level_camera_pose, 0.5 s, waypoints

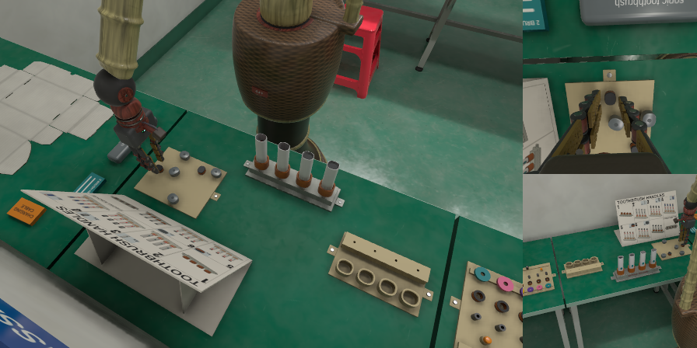R -320 734 528, 0 100 1, 45 -1 89, 30. Base. Camera 787, -1 84 55, 100 2 0
R420683382500600501545499589030 B500500500

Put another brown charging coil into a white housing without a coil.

R420689382501600500544500590030
